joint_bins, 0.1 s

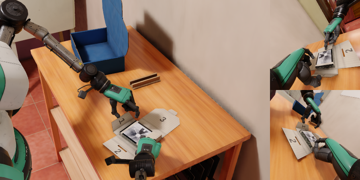R joints 84 38 -98 103 64 -19 13, 497 63 6, 17 33 -93, 41 83 37, 0, tips 33 78 94, 27 107 122, 5 40 64, -10 38 59, -22 37 54. L joints -20 116 2 124 -7 -2 104, 480 227 53, 25 -19 -95, -76 56 -32, 43, tips 14 -7 117, 15 -85 118, 6 -44 74, -10 -40 66, -22 -39 60. Torso joints 233. Camera 238 -678 924, 22 75 -62, 96 -28 0

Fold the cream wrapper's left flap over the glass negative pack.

127 128 129 129 126 127 130 0 128 128 128 128 128 128 128 128 128 128 128 128 128 128 128 115 135 143 122 130 132 129 109 128 128 128 128 128 128 128 128 128 128 128 128 128 128 128 128
